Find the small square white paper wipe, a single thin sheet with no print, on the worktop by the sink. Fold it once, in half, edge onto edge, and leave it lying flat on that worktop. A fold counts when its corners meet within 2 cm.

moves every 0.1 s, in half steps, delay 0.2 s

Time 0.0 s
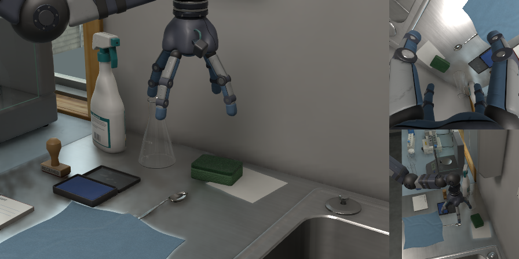C521 R499592523500600500417500556150t500414647i586500647m500586647r414500647e442548494

hold
B502495500
B507483500
B513468500
B517457500
B518453500
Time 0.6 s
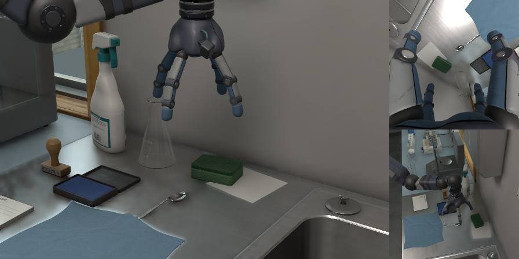C521 R504593522500600500417500556150t500414647i586500647m500586647r414500647e445548493

B517456499
B514466499
B508481500
hold
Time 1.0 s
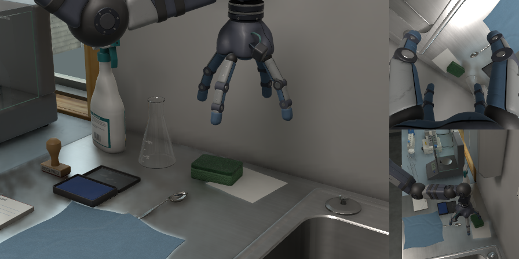C521 R526592517500600500418500557150t500414647i586500647m500586647r414500647e469548488

hold
hold
hold
hold
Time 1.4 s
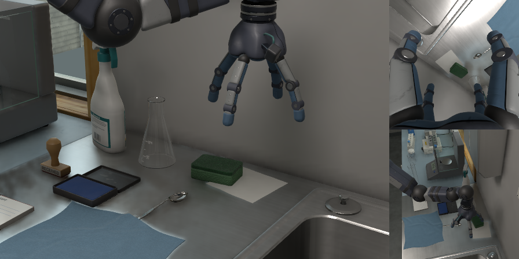C521 R527592517500600500418500557150t500414647i586500647m500586647r414500647e470548488

hold
R500504500
R500516500e500516500
R500526500e500528500
R498526499e500528500
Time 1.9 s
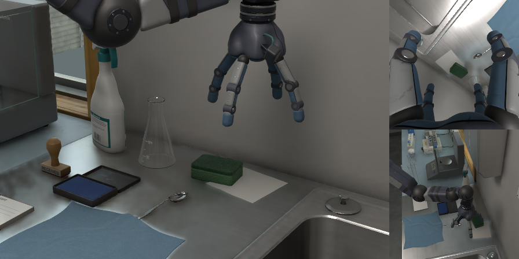C521 R527593517500600500418500557150t500414647i586500647m500586647r414500647e470548488

R502512501e500514500
hold
hold
hold
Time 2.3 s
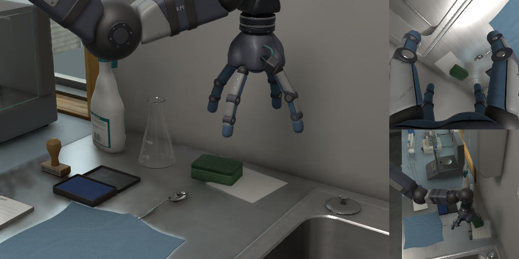C521 R527597517500600500418500557150t500414647i586500647m500586647r414500647e470553488

hold
R502506504501506498500t500503500i498500500m500498500r502500500
R506514509504512495500t500506500i494500500m500494500r506500500
R509520512505518494500t500509500i491500500m500491500r509500500
R512522514506522492500t500510500i490500500m500490500r510500500
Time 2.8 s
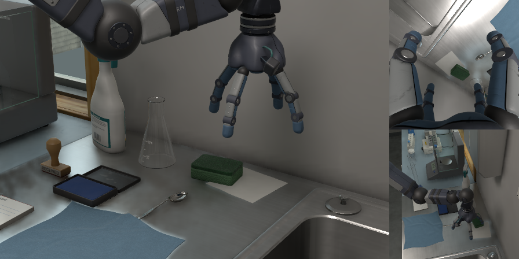C521 R528599518501600501420501560149t500417647i583500647m500583647r417500647e469554488

R515524516507524490500t500509500i490500500m500490500r510500500
R513526517507524490500t500507500i489500500m500489500r511500500
R513524517507524490500t500505500i489500500m500489500r511500500
R513524517509524492500t500505500i489500500m500489500r511500500
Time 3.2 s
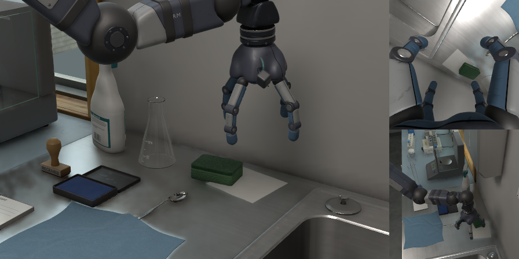C521 R531603521507600504430502572127t500428647i572500647m500572647r428500647e468555488

R511522518509524492500t500506500i489500500m500489500r511500500
R510522517509524492500t500507500i489500500m500489500r511500500
R510522517510524493500t500508500i489500500m500489500r511500500
R508522516510522493500t500509500i489500500m500489500r511500500
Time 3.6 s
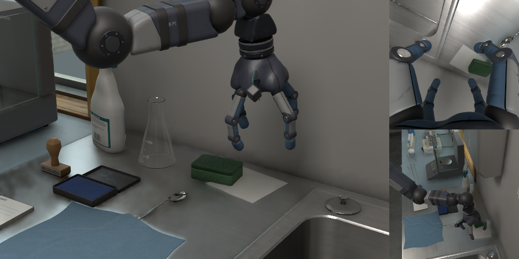C521 R533608525515599508445502583107t500435647i558500647m500558647r442500647e466556488

R509520519510522493500t500509500i489500500m500489500r511500500
R507520518510524493500t500509500i488500500m500488500r512500500
R506520519512524494500t500508500i488500500m500488500r512500500
R506520519512522494500t500509499i488500499m500488499r512500499
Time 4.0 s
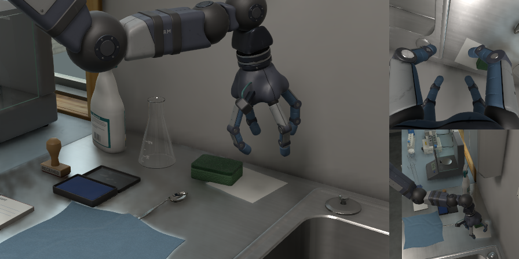C521 R536613529522597512460497592083t500446647i545500647m500545647r455500647e464558488

R506518519514522495500t500510499i494500499m500494499r506500499
R505520521515520493500t500511500i494500500m500494500r506500500
R507524520518520493500t500511500i496500500m500496500r504500500
R506526522520518493500t500511500i496500500m500496500r504500500
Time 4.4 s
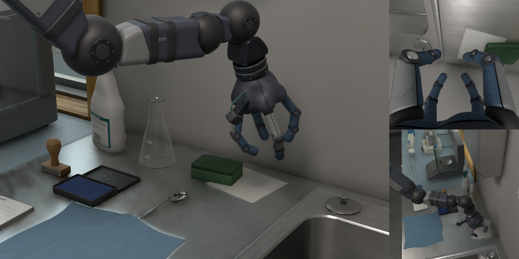C521 R537618534529594518478489597058t500460646i533500646m500533646r467500646e461560488

R505526521524516495500t500505498i490500497m500490497r510500497
R500526520527514497500t500500501i499500500m500499500r501500500
R498524516529512501500t500501501
R494522515530512502500t500505499i494500498m500494498r506500498
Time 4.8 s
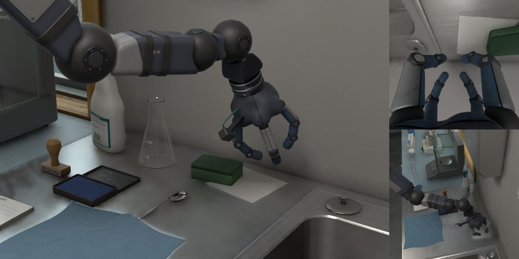C521 R538623539536589529489473596042t500468646i526500645m500526645r474500645e460562485

R492518514529512504500t500514495i483500493m500483493r517500493
R486516512528510508500t500501500i502500501m500502501r498500501
R485510511527510510500
R483510510527510510500
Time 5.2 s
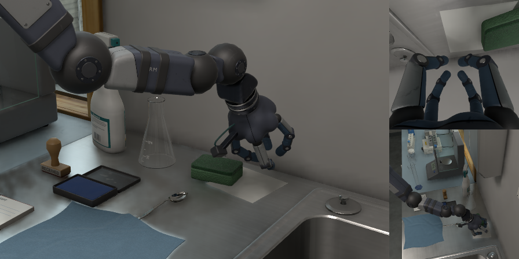C521 R537627542536583543498455589026t500477644i518500642m500518642r482500642e459564481

R480508510523506509500
R486504509517502507500
R491500508i501500500
R496500502502500501500
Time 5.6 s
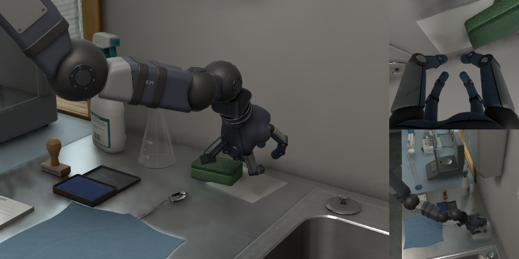C521 R533629545534576555507440580042t500471646i529500647m500529647r471500647e458566477

hold
hold
R506510499505502504500t500498500i502500500m500502500r498500500
R508522499509504504500t500495500i505500500m500505500r495500500
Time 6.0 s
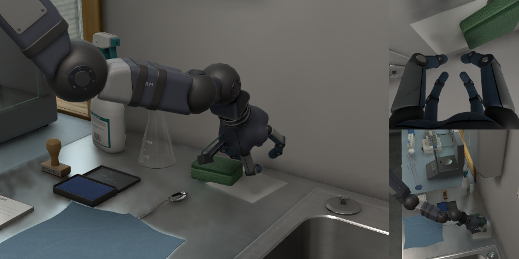C521 R532629545533576556508438578042t500471646i529500647m500529647r471500647e458566477

R512534497512506507500
R510542497514506508500i503500500
R510530497511504505500
R502520497
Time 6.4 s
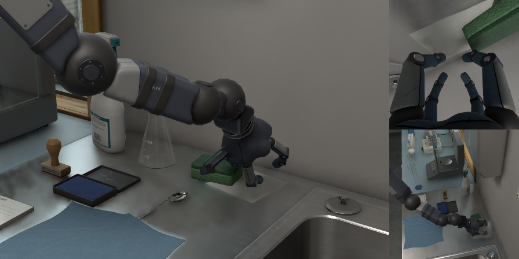C521 R534634545532573561513433573051t500466646i533500647m500533647r467500647e461564477

R500514500
R499512502
hold
hold
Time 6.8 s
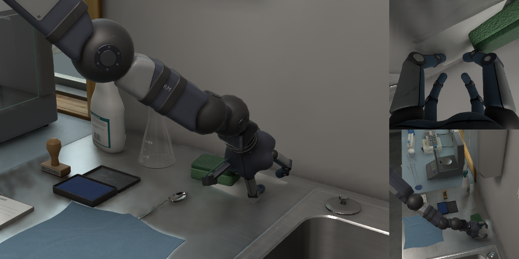C521 R535638545531571563515431571049t500469645i534500647m500534647r466500647e468558478

Rt500495502
hold
Rt500493502i502499500m500501500r499500500
R495504504497500498500t500490502i504499500m500503500r497500500
R495504506494500495500i503499500m500501500r499500500
R495504506492500494500t500487503i506499500m500504500r496500500
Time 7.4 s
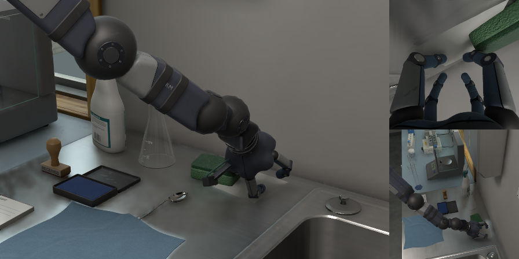C521 R535638545531571563515431571049t500469645i534500647m500534647r466500647e468559478

R494504508494500495500t500488503i503500500m500501500r499500500
R494504508494500495500t500484503i507500500m500504500r496500500
R494504508494500495500t500487502i504500500m500501500r499500500
R494504508495500496500t500483502i507500500m500504500r496500500
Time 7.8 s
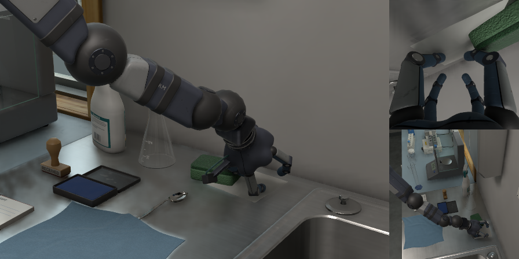C521 R535638546534573559512434574055t500466646i537500646m500537647r463500647e464561479

R495504506495500496500t500486502i504500500m500501500r499500500
R495506506495500496500t500483501i507500500m500504500r496500500
R495506506497500498500t500485501i504500500m500502500r498500500
R495506506497500498500t500482501i507500500m500505500r495500500
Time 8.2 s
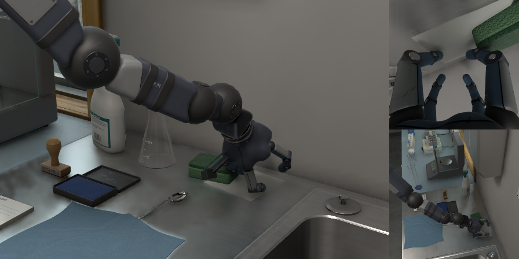C521 R535637548536575556510437577064t500459646i542500646m500540647r460500647e462562481

R495506504497500498500t500480501i510500500m500508500r492500500
R494508501t500478500i511500500m500509500r491500500
Rt500479500i509500500
Rt500480500
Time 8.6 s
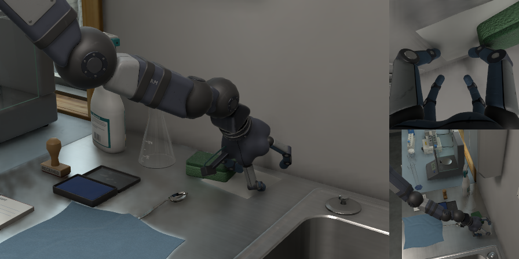C521 R535636549538575554509439579078t500452646i551500646m500546647r454500647e460563482

Ri502500500
Rt500481500i500500499
R494512491500500500500t500481500i498500500
R495500489i497500500
